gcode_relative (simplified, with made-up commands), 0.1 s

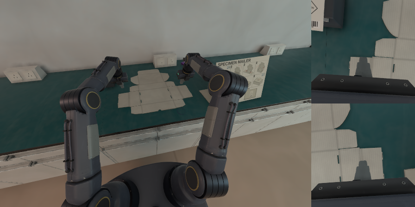R 657 -345 79, 30 0 -95, 0 -100 0, 0. L 703 108 74, 28 0 -96, 0 -100 0, 0. Base. Camera 51 -16 573, 65 -13 -75, -20 -98 0

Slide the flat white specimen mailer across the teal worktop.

T1 G91 G1 X21.8 Y1.1 Z-2.0 A0.0 B-1.3 C0.0 S0.4
T2 G91 G1 X2.3 Y1.0 Z-0.4 A0.0 B-0.1 C0.0 S0.0
